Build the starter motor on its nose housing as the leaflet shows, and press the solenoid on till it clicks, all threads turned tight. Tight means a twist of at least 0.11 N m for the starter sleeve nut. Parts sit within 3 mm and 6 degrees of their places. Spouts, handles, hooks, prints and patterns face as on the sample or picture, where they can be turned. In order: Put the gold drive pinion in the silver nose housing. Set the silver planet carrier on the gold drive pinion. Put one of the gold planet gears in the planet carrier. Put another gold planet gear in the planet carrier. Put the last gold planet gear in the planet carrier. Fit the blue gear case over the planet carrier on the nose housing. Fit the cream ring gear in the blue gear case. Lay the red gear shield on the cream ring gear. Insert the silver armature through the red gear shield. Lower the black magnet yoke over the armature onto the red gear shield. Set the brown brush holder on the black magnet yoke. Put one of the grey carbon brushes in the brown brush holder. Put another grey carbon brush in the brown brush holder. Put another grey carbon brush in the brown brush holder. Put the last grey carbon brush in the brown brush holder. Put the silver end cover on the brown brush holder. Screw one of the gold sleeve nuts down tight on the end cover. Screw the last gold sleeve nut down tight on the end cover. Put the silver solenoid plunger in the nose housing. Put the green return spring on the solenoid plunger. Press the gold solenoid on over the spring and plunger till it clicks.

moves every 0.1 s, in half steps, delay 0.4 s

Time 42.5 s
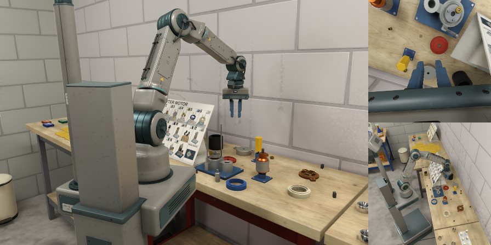C512 R564568576501600504406500533021e495472528

R583566541509500497500
R578572538509500497500
R571576538509500497500
R563582532508502496500
R551586527507502497500
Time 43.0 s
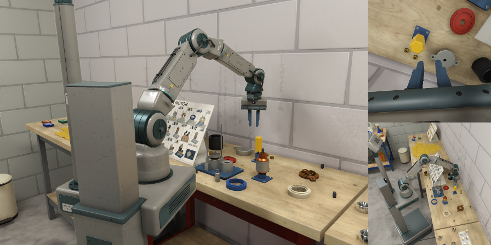C512 R587583587503599511406500533021e513490538

R534580518504500498500
R518568509
R505546503
R500528500
R500512500
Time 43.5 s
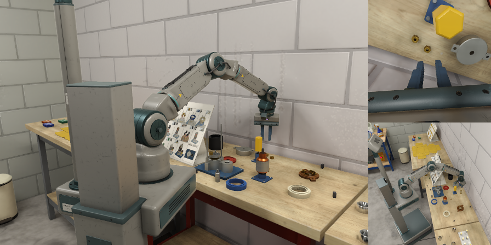C512 R600602594505599515406499534021e528511542

hold
hold
hold
R498506499501500498512
R498514499
